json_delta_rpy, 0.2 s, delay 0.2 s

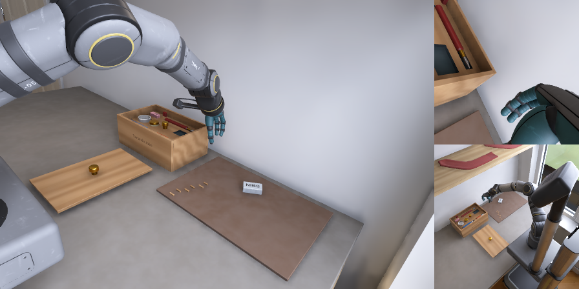R 649 -7 122, 6 -6 -100, 94 34 4, 43, tips 12 12 105, 17 67 106, 3 68 105. Base. Camera 80 -463 472, 70 55 -46, 65 -76 9

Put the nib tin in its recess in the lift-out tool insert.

{"arm": {"position": {"x": -0.4, "y": -36.7, "z": -12.6}, "rotation": {"roll": -1.1, "pitch": 0.7, "yaw": 6.4}}}
